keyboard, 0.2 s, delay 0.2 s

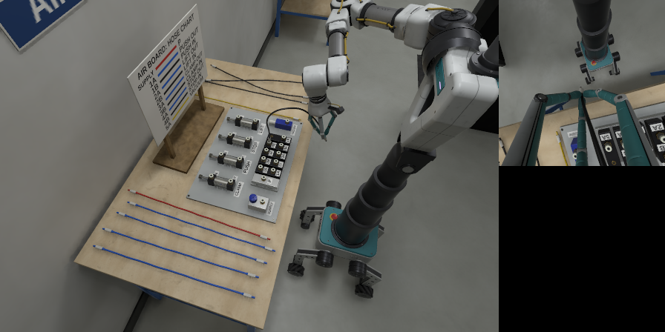R 294 872 744, 30 95 1, -88 28 -39, 4, tips 0 -8 200, 8 4 200, -6 4 200. Base. Camera 1841, 0 83 56, 100 1 0

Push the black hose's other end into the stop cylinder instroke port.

> a34 r39 w19 k2 q7 j6 x4
